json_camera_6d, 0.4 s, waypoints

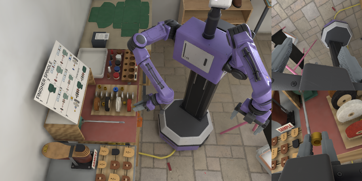R 1 101 1337, -81 35 47, 15 -65 74, 21. L 452 136 929, 4 57 82, -73 -55 42, 94. Camera 1347, -4 -57 -82
{"right": {"position": [0.001, 0.101, 1.337], "rotation": [-0.564, -0.676, -0.474, 0.155, -0.650, 0.744], "gripper": 0.021}, "left": {"position": [0.452, 0.136, 0.929], "rotation": [-0.686, 0.610, -0.398, -0.727, -0.546, 0.416], "gripper": 0.094}}

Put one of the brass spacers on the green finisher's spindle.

{"right": {"position": [-0.026, 0.197, 1.387], "rotation": [-0.279, -0.750, -0.600, 0.066, -0.638, 0.767], "gripper": 0.010}, "left": {"position": [0.451, 0.135, 0.929], "rotation": [-0.685, 0.611, -0.398, -0.728, -0.546, 0.415], "gripper": 0.094}}
